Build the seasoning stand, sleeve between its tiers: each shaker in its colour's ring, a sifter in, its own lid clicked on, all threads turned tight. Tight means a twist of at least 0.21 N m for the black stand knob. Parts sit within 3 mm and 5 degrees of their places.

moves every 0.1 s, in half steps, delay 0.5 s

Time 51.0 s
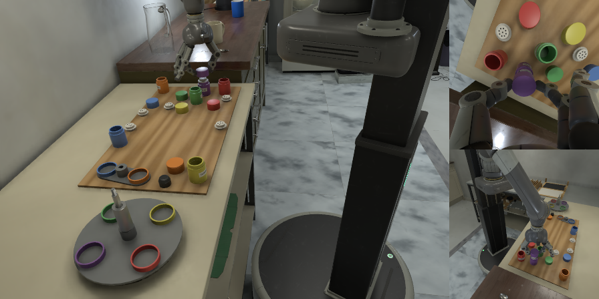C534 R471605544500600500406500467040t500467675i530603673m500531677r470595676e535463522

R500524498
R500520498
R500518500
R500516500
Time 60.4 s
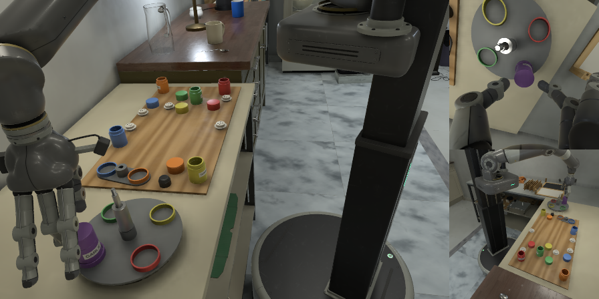C534 R425596348500600499516499401056t500459676i530624658m500539678r470622659e479487421

R551500601t500501500i500502498m500500501r500501500
R549504601t500507499i500501499m500490498r500497502e529462575
R549510601t500500501i500503497m500503501r500501499e530470571
R548518598i500505496r500503497e529474565
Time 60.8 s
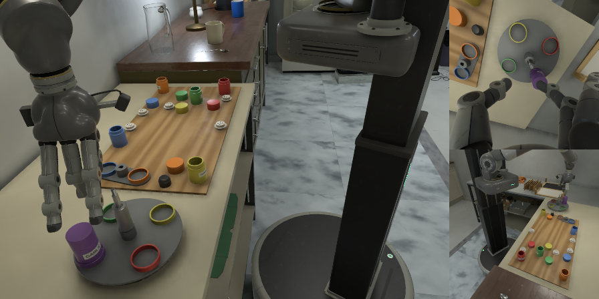C534 R434586368499600499516499401046t500464676i530623659m500533678r470624657e483467443

R548524596r500505496
R548526596t500499500r500504496
R548526596r500502498
R548526598i500503497
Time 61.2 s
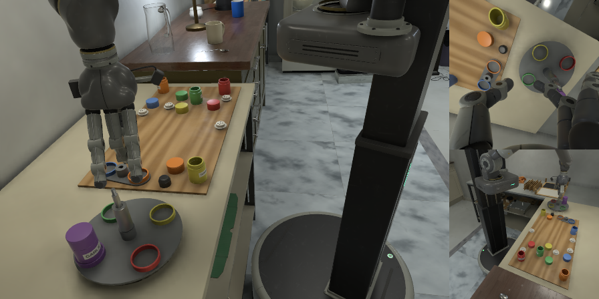C534 R445586389499600499516499401035t500468675i530620661m500527677r470621660e490458459

R548526598
R546526596e533490551
R548526596
R548526596
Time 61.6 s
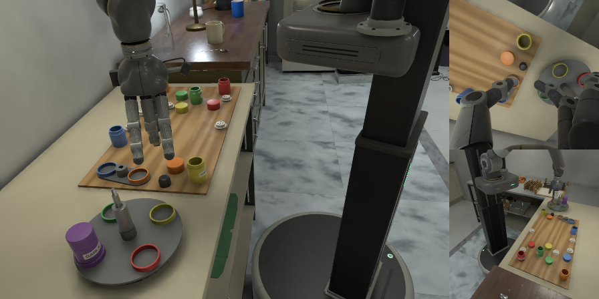C534 R456591411499600499517499401041t500467676i530623659m500531678r470624657e497453472

R548526598
R548526596
R548526596
R546526596e535502544
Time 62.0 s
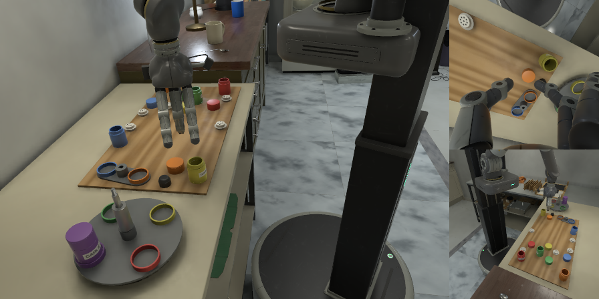C534 R465596429500600499516499401041t500466676i530622659m500531678r470625657e503450480

R541528584e525508539
R534534570e511514530
R525534549e499516520
R516528529
